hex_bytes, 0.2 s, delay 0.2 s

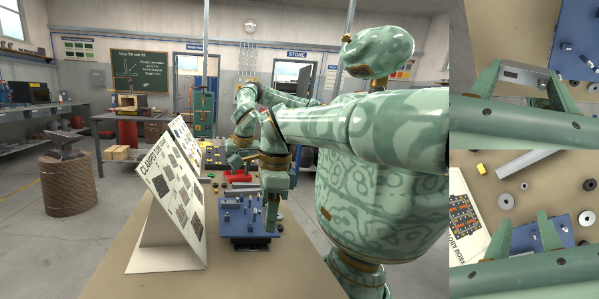R 69 273 690, 0 96 27, 100 0 0, 36. L 112 268 408, 0 100 -2, 7 2 100, 62. Base. Camera 1264, 1 27 96, 100 -5 0

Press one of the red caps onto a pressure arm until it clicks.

8D97F384F6AC7E2CA1AC69768BB8037F57FACA685F800800800
